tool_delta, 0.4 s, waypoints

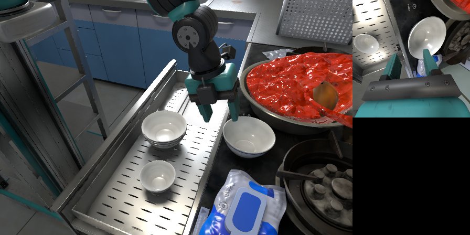R 91 328 375, 32 94 -12, 87 -35 -34, 53. Camera 1229, -2 67 74, 100 3 0

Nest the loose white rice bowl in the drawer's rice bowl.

R502498516498500500473
